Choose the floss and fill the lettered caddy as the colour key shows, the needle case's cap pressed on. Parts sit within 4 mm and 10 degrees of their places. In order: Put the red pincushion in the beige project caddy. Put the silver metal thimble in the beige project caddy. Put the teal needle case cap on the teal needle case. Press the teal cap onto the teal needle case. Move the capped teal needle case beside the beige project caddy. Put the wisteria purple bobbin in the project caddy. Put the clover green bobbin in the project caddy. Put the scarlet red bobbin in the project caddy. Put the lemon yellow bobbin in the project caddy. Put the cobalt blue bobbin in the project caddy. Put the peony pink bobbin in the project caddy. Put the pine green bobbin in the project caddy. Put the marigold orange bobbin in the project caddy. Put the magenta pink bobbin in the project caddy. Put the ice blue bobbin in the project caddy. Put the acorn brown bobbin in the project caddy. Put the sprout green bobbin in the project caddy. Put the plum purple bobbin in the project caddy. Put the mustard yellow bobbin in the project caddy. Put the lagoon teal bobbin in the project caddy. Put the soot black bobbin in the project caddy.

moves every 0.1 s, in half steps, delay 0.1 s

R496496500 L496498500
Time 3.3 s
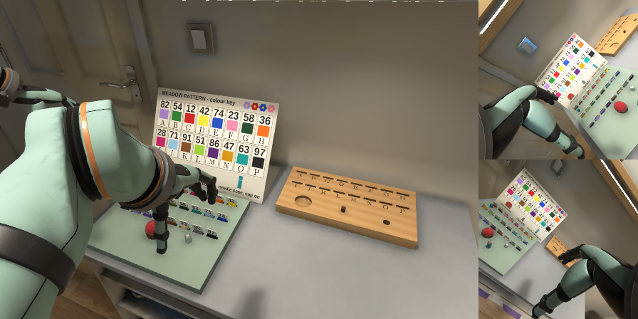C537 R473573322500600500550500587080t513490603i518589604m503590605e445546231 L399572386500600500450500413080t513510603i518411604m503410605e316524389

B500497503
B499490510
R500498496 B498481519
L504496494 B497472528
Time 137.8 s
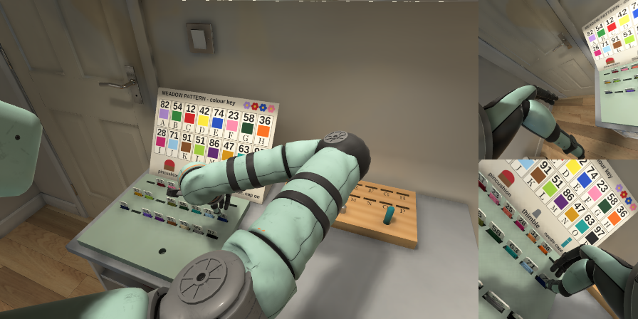C537 R476641392500600500541500591014t513526605i520553605m506552605e535573351 L382571363500600500536500407080t513510603i518411604m503410605e325527304

R500496498
hold
R498498498
R498508498500498500500
R498516498t500503500i500497500m500498500
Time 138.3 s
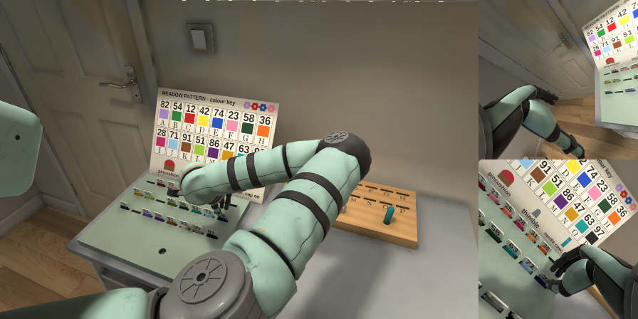C537 R476641392500600500541500591014t513526605i520553605m506552605e535573351 L382571363500600500536500407080t513510603i518411604m503410605e325527304

R500516498t500505500i500494500m500495500
R500512498t500505500
R500506498t500505500i500494500m500495500
R500502498t500505500i500494500m500495500
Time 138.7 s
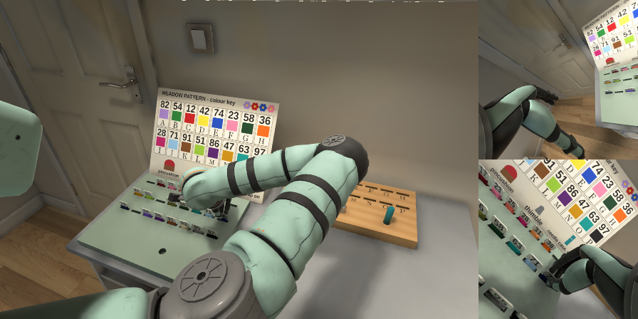C537 R476645392500600500540500591004t513531605i520548606m506548605e534575351 L382571363500600500536500407080t513510603i518411604m503410605e325527304

Rt500505500i500495500m500495500
Rt500502500i499497499m500499500
Rt501508497i498495498m499498498
R498496498t502515493i498493496m499495496
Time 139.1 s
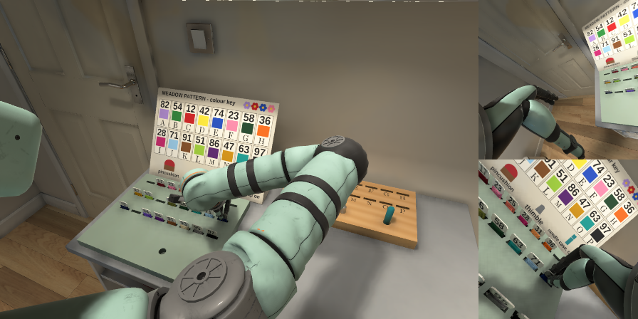C537 R476645392500600500540500591000t513533605i520544606m506545606e534575351 L382571363500600500536500407080t513510603i518411604m503410605e325527304

R498486498t502520491i498493496m499493496
R500470496t502519491i498493496
R500452496t502520491i498492496m500493497
R502438498m500492497
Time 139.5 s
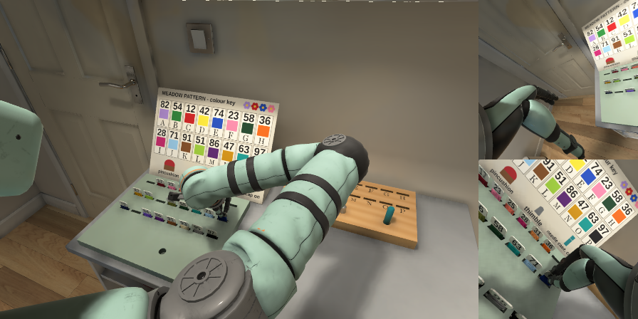C537 R476643392500600500540500591000t512534604i519542605m505544604e535574351 L382571363500600500536500407080t513510603i518411604m503410605e325527304

R520438501t503519492
R544446505
R571460511
R593476517
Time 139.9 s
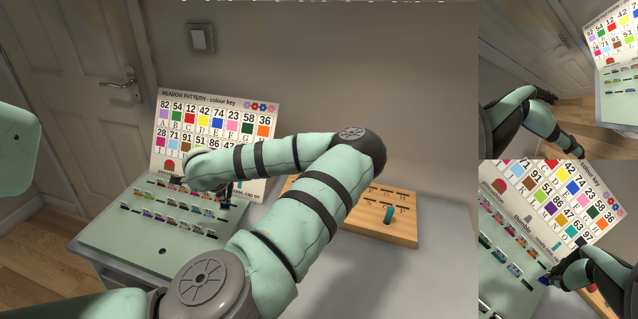C537 R483630393500600500540500592000t512534604i520540605m506544605e542566341 L382571363500600500536500407080t513510603i518411604m503410605e325527304

R603488519i498495498m498491495
R605494519
R605496521
R603496523
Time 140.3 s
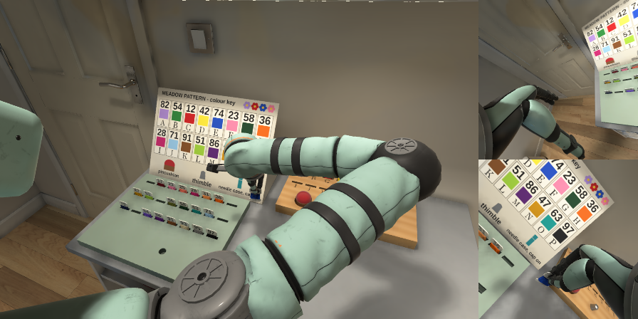C537 R503628397500600500540500591000t512534604i520541605m506544605e550564330 L382571363500600500536500407080t513510603i518411604m503410605e325527304

R602496525500502500500t504520491
R602496525
R600496525
R600496527
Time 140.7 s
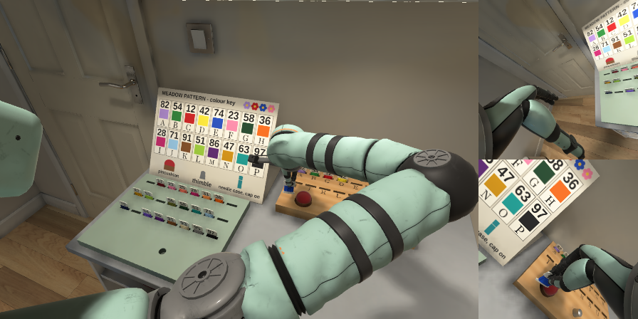C537 R526628403499600499541501591000t512534604i519541605m505544605e554562320 L382571363500600500536500407080t513510603i518411604m503410605e325527304

R600496529
R598496531
R598496533
R596498533
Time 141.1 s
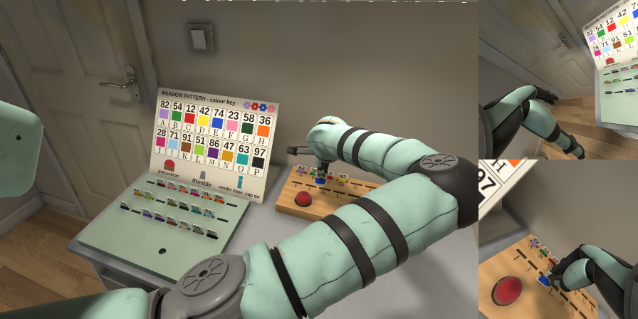C537 R548628409499600499541501591000t512534604i520541605m505544605e555562318 L382571363500600500536500407080t513510603i518411604m503410605e325527304

R590498532
R580498530
R564502525e487520537
R549506520e485516535
